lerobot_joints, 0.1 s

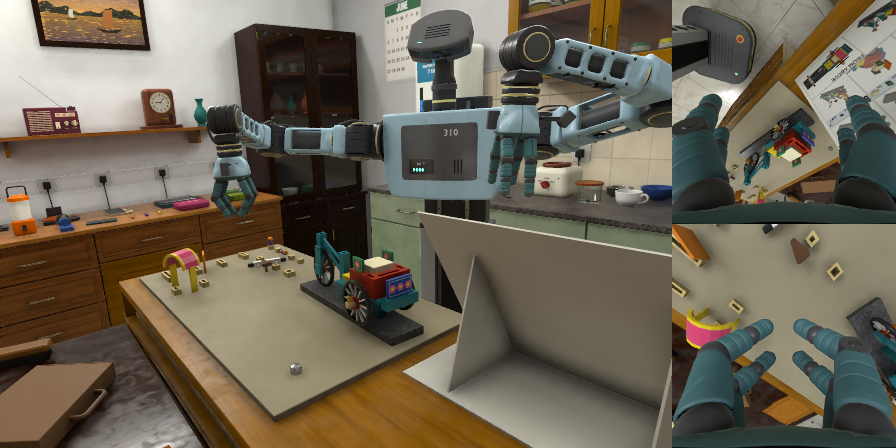R joints 103 81 -89 102 96 -102 -89, 427 -418 203, 0 2 -100, -35 94 2, 17, tips 19 -17 131, 19 16 131, -19 16 131, -19 -17 131. L joints 115 58 -89 112 -68 100 74, 415 207 281, 3 -8 -100, 95 30 0, 112, tips 19 66 131, 19 -66 131, -19 -66 131, -19 66 131. Torso joints 684. Base. Camera 1230 299 404, -85 -47 -23, -47 88 -6
{"right_j1.pos": 102.6, "right_j2.pos": 81.3, "right_j3.pos": -89.4, "right_j4.pos": 102.2, "right_j5.pos": 95.6, "right_j6.pos": -101.9, "right_j7.pos": -89.1, "right_grip.pos": 16, "right_thumb_x.pos": 18.6, "right_thumb_y.pos": -17.1, "right_thumb_z.pos": 130.8, "right_index_x.pos": 18.6, "right_index_y.pos": 16.5, "right_index_z.pos": 131.2, "right_middle_x.pos": -18.6, "right_middle_y.pos": 16.5, "right_middle_z.pos": 131.2, "right_ring_x.pos": -18.6, "right_ring_y.pos": -16.6, "right_ring_z.pos": 131.0, "left_j1.pos": 114.7, "left_j2.pos": 58.2, "left_j3.pos": -89.4, "left_j4.pos": 111.8, "left_j5.pos": -68.1, "left_j6.pos": 100.1, "left_j7.pos": 74.2, "left_grip.pos": 100, "left_thumb_x.pos": 18.6, "left_thumb_y.pos": 65.9, "left_thumb_z.pos": 130.9, "left_index_x.pos": 18.6, "left_index_y.pos": -65.8, "left_index_z.pos": 131.3, "left_middle_x.pos": -18.6, "left_middle_y.pos": -66.1, "left_middle_z.pos": 130.9, "left_ring_x.pos": -18.6, "left_ring_y.pos": 66.3, "left_ring_z.pos": 131.3, "t1.pos": 684.0, "forward.pos": 0.0, "left.pos": 0.0, "turn_left.pos": 0.0}

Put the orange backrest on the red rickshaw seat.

{"right_j1.pos": 100.0, "right_j2.pos": 87.5, "right_j3.pos": -89.8, "right_j4.pos": 96.7, "right_j5.pos": 92.1, "right_j6.pos": -100.0, "right_j7.pos": -110.3, "right_grip.pos": 16, "right_thumb_x.pos": 18.6, "right_thumb_y.pos": -17.3, "right_thumb_z.pos": 130.9, "right_index_x.pos": 18.6, "right_index_y.pos": 16.8, "right_index_z.pos": 131.3, "right_middle_x.pos": -18.6, "right_middle_y.pos": 16.9, "right_middle_z.pos": 131.3, "right_ring_x.pos": -18.6, "right_ring_y.pos": -17.0, "right_ring_z.pos": 131.1, "left_j1.pos": 114.7, "left_j2.pos": 58.1, "left_j3.pos": -89.4, "left_j4.pos": 111.7, "left_j5.pos": -68.1, "left_j6.pos": 100.1, "left_j7.pos": 74.2, "left_grip.pos": 100, "left_thumb_x.pos": 18.6, "left_thumb_y.pos": 66.0, "left_thumb_z.pos": 130.8, "left_index_x.pos": 18.6, "left_index_y.pos": -65.9, "left_index_z.pos": 131.2, "left_middle_x.pos": -18.6, "left_middle_y.pos": -66.2, "left_middle_z.pos": 130.7, "left_ring_x.pos": -18.6, "left_ring_y.pos": 66.4, "left_ring_z.pos": 131.3, "t1.pos": 684.0, "forward.pos": 0.0, "left.pos": 0.0, "turn_left.pos": 0.0}
